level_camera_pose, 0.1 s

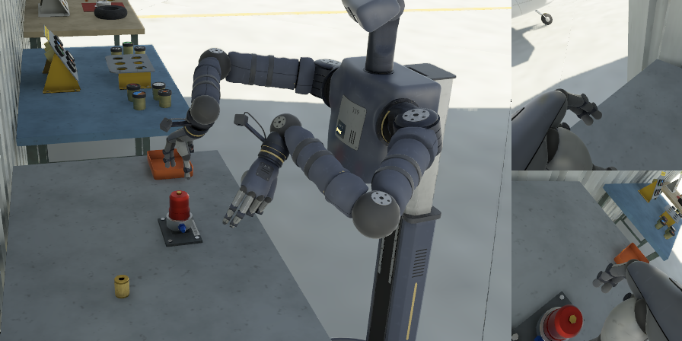R -179 765 1656, 0 100 -1, -60 1 80, 74, tips 15 2 125, 24 92 125, 6 92 125, -10 40 66, -21 39 59. L -24 723 1340, -45 89 5, 12 0 99, 64, tips 15 -7 125, 24 -87 126, 6 -86 125, -10 -40 66, -21 -39 60. Base. Camera 962, 2 42 91, 100 -4 0
R455691664500600499440501580074t500500500i500500500m500500500r500500500l500500500 L494681585455589505512500599064t500500500i500500500m500500500r500500500l500500500 B500500500

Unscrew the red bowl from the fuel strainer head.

R455696664500600500454500589070t500501500i500498500m500498500r500500501l500500501 Lm500500501
